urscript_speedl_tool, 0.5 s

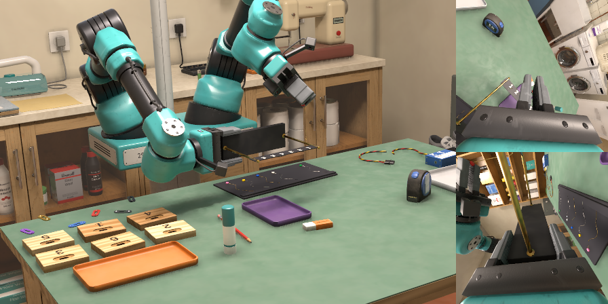R -11 470 1719, 85 1 53, -1 100 0, 60. L 158 356 1684, 60 56 -57, -31 -50 -81, 7. Camera 1401, -1 27 96, 100 5 0

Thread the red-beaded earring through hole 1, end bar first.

speedl(in_tool([0.000, 0.000, 0.000, 0.00, 0.00, 0.00]), a=5) # right
rq_move(120) # right
speedl(in_tool([-0.046, -0.034, 0.039, 0.00, 0.00, 0.00]), a=5) # left
rq_move(242) # left
